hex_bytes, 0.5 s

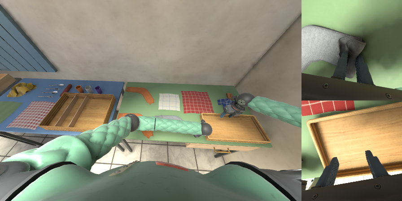R 588 705 386, 0 100 0, 100 0 0, 58. L 315 848 332, -22 91 34, 51 40 -76, 19. Base. Head 0 52. Camera 1667, -1 79 61, 100 1 0

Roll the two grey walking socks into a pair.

8038018028008008007928077E981090C7FA80DEE3800800800800800
